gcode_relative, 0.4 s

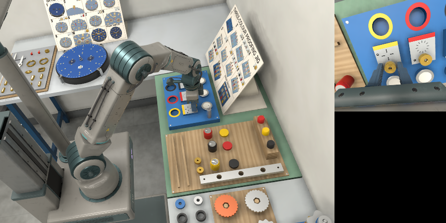R 461 298 45, 0 0 -100, 14 99 0, 33. Base. Camera 400 -576 1037, -4 66 -75, 99 -10 -14

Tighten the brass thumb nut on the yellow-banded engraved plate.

G91 G1 X0.2 Y0.2 Z-0.2 A0.1 B0.0 C-37.5 S0.0
